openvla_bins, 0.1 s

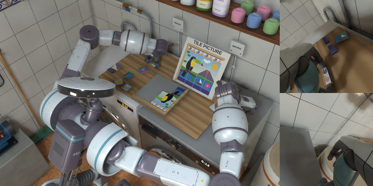R 528 115 1432, 9 68 73, 99 -15 1, 37, tips 23 18 142, 23 97 143, 9 54 93. L 88 -203 1947, 9 68 73, 68 49 -54, 41, tips 21 -16 147, 22 -100 148, 8 -55 93. Base. Camera 1314, -8 -68 -73

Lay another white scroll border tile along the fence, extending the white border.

128 128 128 128 128 128 80 128 128 128 128 128 128 128 128 128 128 131 131 128 128 128 73 128 128 128 128 129 127 128 128 128 128 128 128
